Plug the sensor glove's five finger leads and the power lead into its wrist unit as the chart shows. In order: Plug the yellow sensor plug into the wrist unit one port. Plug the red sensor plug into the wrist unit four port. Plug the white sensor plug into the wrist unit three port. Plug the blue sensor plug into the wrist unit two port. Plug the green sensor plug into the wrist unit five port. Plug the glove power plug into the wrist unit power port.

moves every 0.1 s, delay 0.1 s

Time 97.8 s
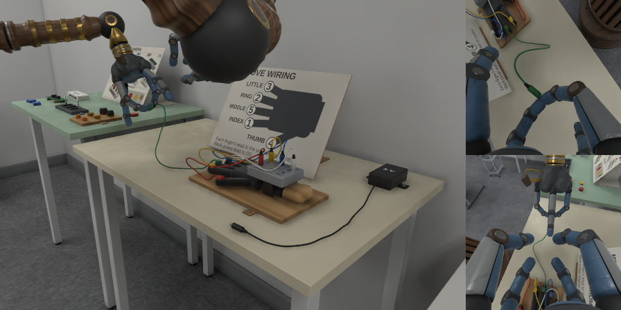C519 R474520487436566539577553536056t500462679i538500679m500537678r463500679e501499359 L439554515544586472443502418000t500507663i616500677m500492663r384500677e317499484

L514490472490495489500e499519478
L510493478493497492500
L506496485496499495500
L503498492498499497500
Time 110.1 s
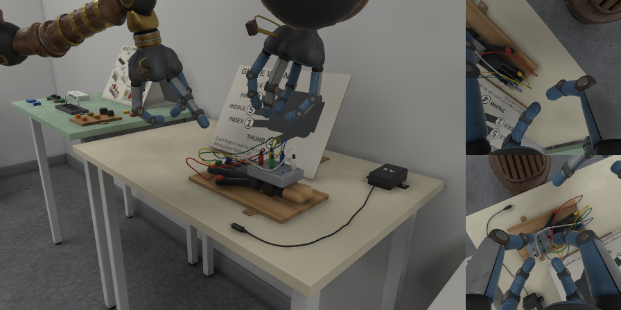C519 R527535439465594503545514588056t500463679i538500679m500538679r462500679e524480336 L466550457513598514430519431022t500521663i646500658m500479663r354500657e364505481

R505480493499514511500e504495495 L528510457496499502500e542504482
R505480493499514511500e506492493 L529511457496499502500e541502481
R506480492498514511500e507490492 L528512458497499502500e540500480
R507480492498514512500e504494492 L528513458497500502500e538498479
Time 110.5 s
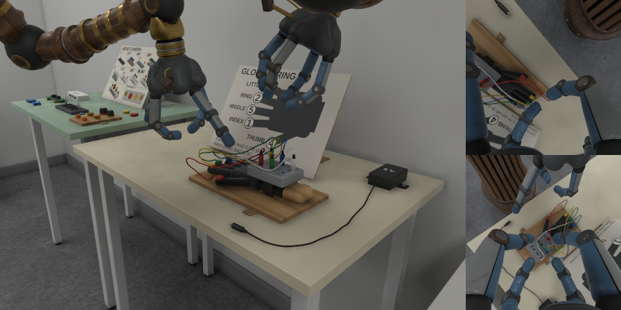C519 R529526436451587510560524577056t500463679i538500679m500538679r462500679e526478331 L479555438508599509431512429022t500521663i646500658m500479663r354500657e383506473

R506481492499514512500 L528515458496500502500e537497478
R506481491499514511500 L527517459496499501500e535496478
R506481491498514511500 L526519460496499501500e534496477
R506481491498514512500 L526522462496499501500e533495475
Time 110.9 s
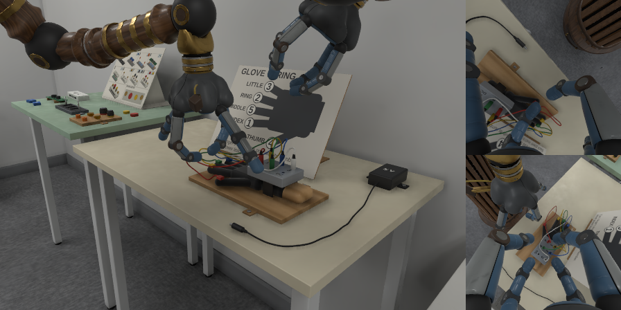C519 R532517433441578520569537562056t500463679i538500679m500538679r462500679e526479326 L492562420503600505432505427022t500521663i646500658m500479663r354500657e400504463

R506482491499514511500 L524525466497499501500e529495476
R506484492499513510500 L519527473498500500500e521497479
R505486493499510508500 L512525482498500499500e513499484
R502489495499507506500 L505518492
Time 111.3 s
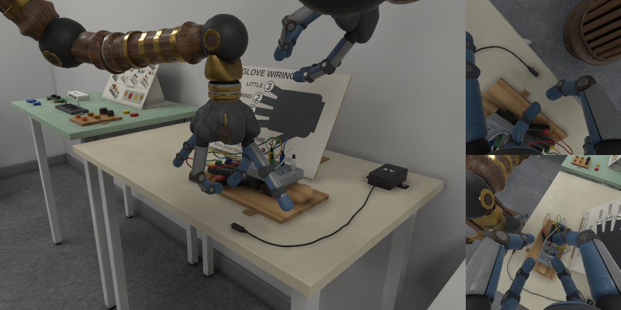C519 R536510429434568531573550546056t500463679i538500679m500538679r462500679e525481321 L501574405499600501432500426022t500521663i646500658m500479663r354500657e410503453

R501492497500504504500 L501511498
L500506501
R499499500500500500500 L500503501
hold
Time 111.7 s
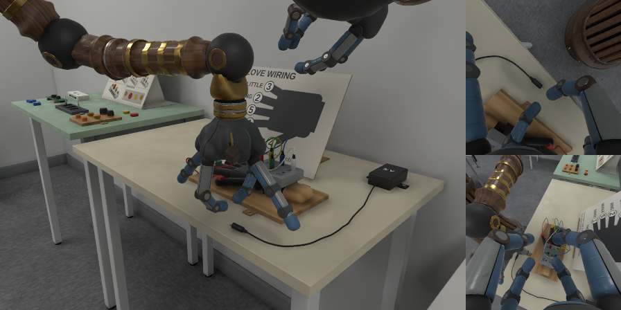C519 R537507428432565534573554542056t500463679i538500679m500538679r462500679e524481320 L503579404500600500432500426022t500521663i646500658m500479663r354500657e410503452

hold
hold
L498499501
hold
hold
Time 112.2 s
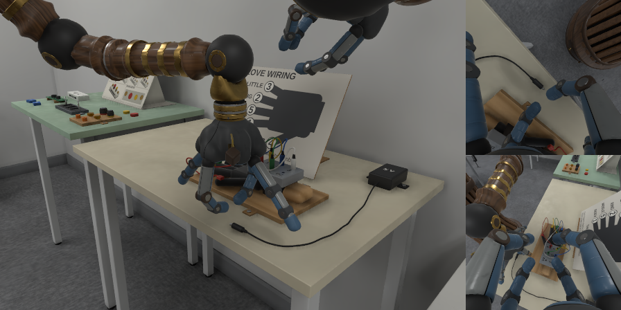C519 R537508428432565534573554542056t500463679i538500679m500538679r462500679e524481320 L503579404500600500432500426022t500521663i646500658m500479663r354500657e409504452

R497499501 L498499501
R496499501
L498499501
hold
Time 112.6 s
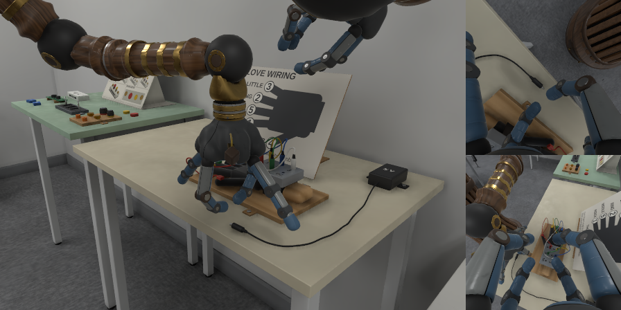C519 R536508429432565534573554542056t500463679i538500679m500538679r462500679e524481321 L503579404500600500432500426022t500521663i646500658m500479663r354500657e409504452

hold
L498504500
L498510500500501500500
L498517500
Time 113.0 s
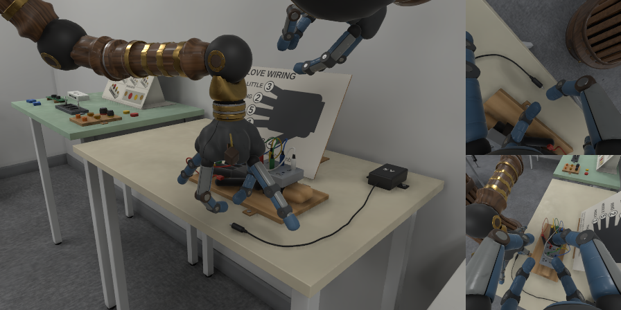C519 R536508429433565534573554542056t500463679i538500679m500538679r462500679e524481321 L502580405500600500432500426022t500521663i646500658m500479663r354500657e409504451

L499521500
L499518500
L498512500
L498506500
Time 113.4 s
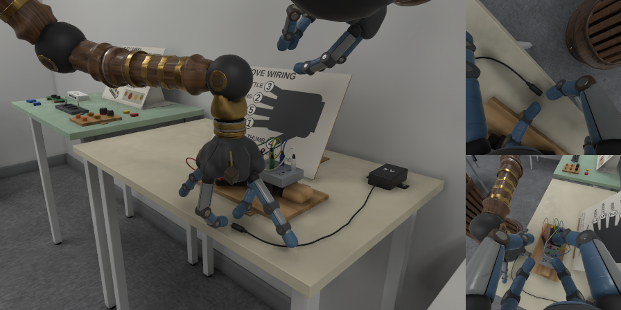C519 R536508429433565534573554542056t500463679i538500679m500538679r462500679e524481321 L503588405500600500432500427022t500521663i646500658m500479663r354500657e409506449

L498503500
hold
hold
hold
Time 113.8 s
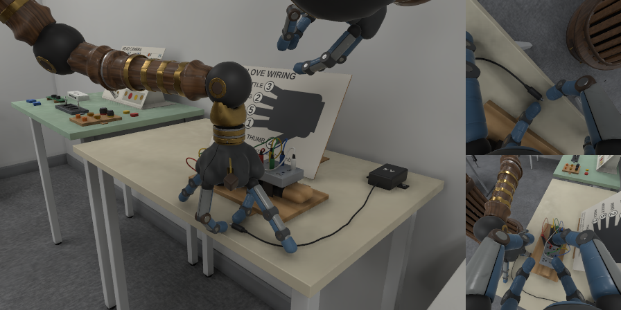C519 R536508429432565534573554542056t500463679i538500679m500538679r462500679e524481321 L502590405500600500432500427022t500521663i646500658m500479663r354500657e408506449

hold
L499499500
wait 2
L500499500t500495500m500505500
hold
Lt500495500m500505500
Lt500495500m500506500
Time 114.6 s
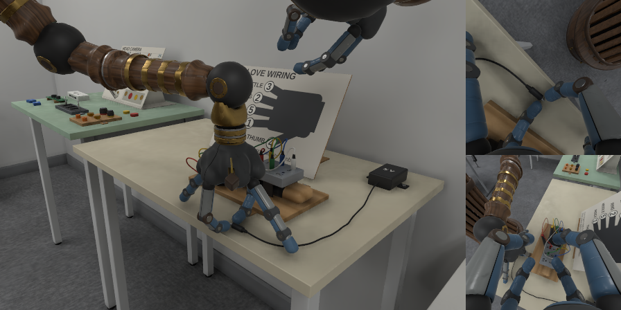C519 R536508429432565534573554542056t500463679i538500679m500538679r462500679e524481321 L503590405500600500432500427012t500516663i646500658m500484663r354500657e409506449

Lt500495500m500506500
Lt500495500m500506500
Lt500495499m500506499
Lt500495500m500505499
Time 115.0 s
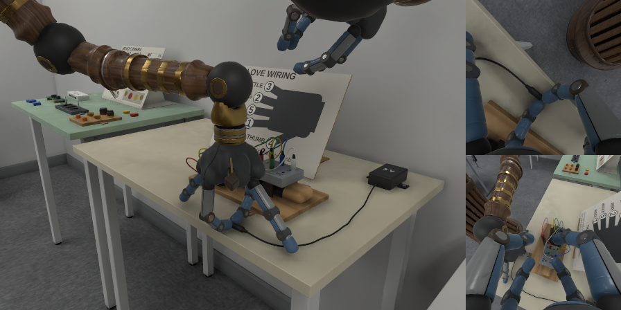C519 R536508429432565534573554542056t500463679i538500679m500538679r462500679e524481321 L503590405500600500432500427001t500510663i646500658m500490664r354500657e409506449

Lt500499498i499500501m500503497r501500501
Lt500497496i495500504m500506494r506500505
Lt500498497i493500506r508500506
Lt500497498i492500506m500505497r508500506
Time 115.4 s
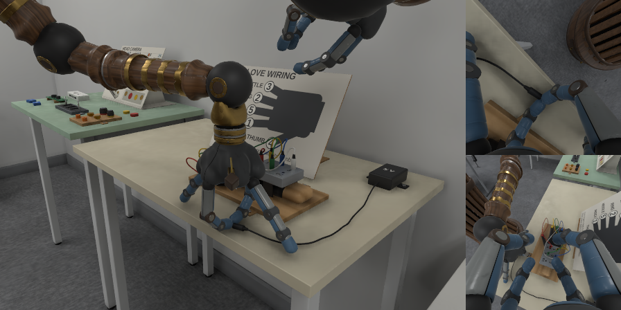C519 R536508429432565534573554542056t500463679i538500679m500538679r462500679e524481321 L503590405500600500432500427000t500509662i642500661m500491662r359500661e409506449

Lt500498499i492500506m500503498r508500506
Li492500506r507500505
L499498501i492500505r507500505
L499497501t500497498i492500505m500505497r508500505
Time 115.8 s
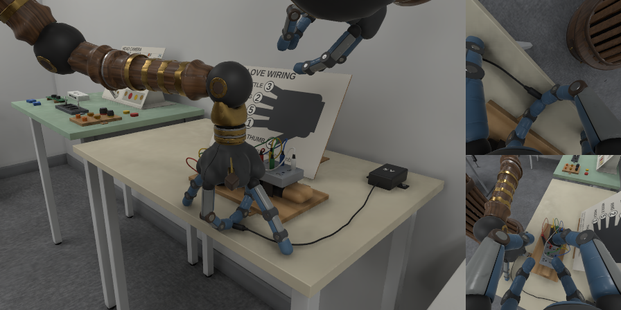C519 R536508429432565534573554542056t500463679i538500679m500538679r462500679e524481321 L503590405500600500432500427000t500509662i634500667m500491662r366500666e409506449

L499494500t500496497i492500505m500506496r508500505
L498489501i492500505r508500505e504495505
L498479503t500497498i492500505m501504497r508500505
L498470506499500500500t500498498r507500504
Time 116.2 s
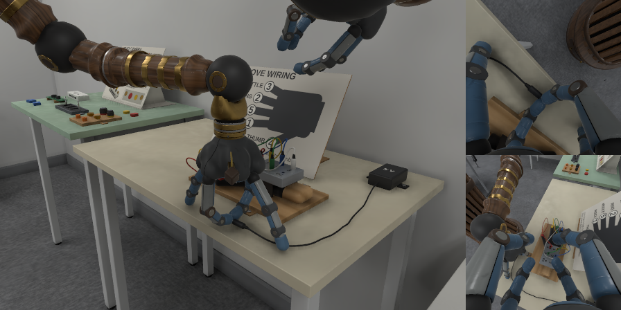C519 R536508429432565534573554542056t500463679i538500679m500538679r462500679e524481321 L503585405500600500432501427000t500509662i624500673m500491663r375500672e409505451

R498498500 L498463511497499498500t500497498i497500501r504500502
L498460517496498495500t500497497m500505496r503500502e487499520
L497461522494496491500t500496497i498500501m500506496r503500502e475505522
L496465526491494488500t500495496i496500502m500507495r504500502e464511520
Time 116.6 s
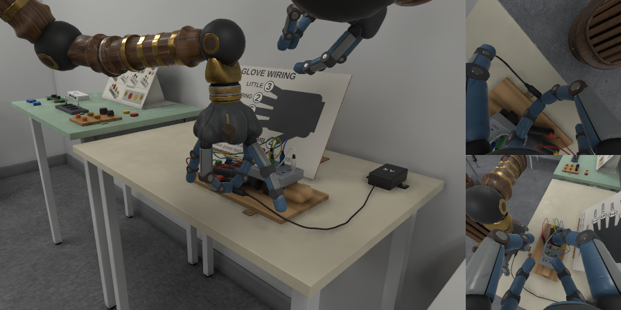C519 R536507429432565534573554542056t500463679i538500679m500538679r462500679e524481321 L503568412509599494434502425000t500509662i620500675m500492662r380500675e401506459

L495468529489493487500
L496470532489493486500t500494495m500509493
L496473534490493486500i498500501r501500500
L496475536490493486500r501500500
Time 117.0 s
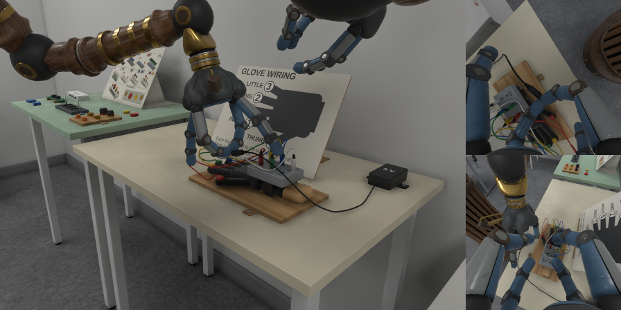C519 R536507429432565534573554542056t500463679i538500679m500538679r462500679e524481321 L502555425530593481443502418000t500509662i617500677m500492662r384500677e382513463

L496477537490493485500m500509494e461514497
L496479537490494485500
L496483534491494487500t500495496m500507495
L496486530492495489500t500494495m500508494
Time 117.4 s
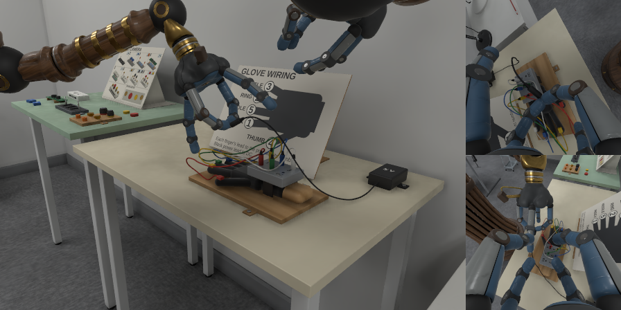C519 R536507429432565534573554542056t500463679i538500679m500538679r462500679e524481320 L501546440551581472451501413000t500509662i616500677m500492663r384500677e365520459

L497490521495497493500
L498494514497498496500t500496497i499500500m500505496r501500500
L499497506t500497498i501500499m500503498r499500500
Li504500498r496500498
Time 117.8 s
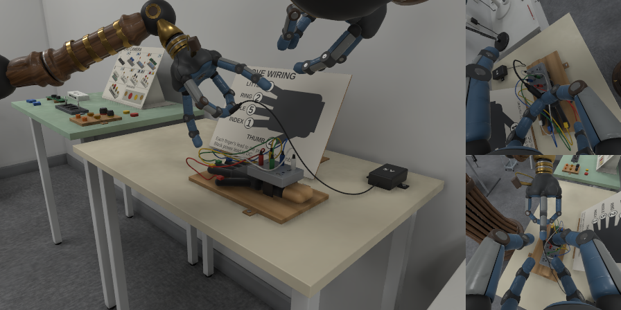C519 R536507429432565534573554542056t500463679i538500679m500538679r462500679e524481320 L501543447558575469454499411000t500509663i615500677m500492663r385500677e361521457

Li506500497r494500498
Li506500497r495500498
hold
Li503500499r498500499
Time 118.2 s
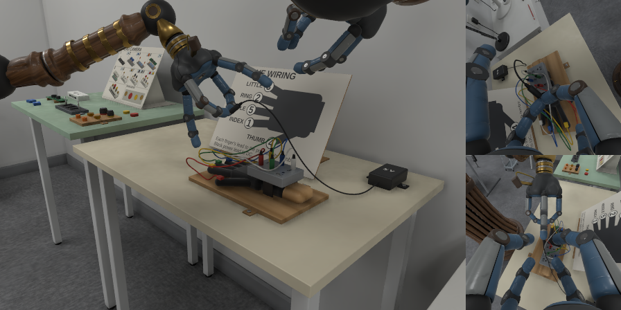C519 R536507429432565534573554542056t500463679i538500679m500538679r462500679e524481321 L501543447558576470454500411000t500509663i621500674m500492663r379500675e361521457

hold
hold
R493505503t500506500i495500500m500495500r505500500
R486512506
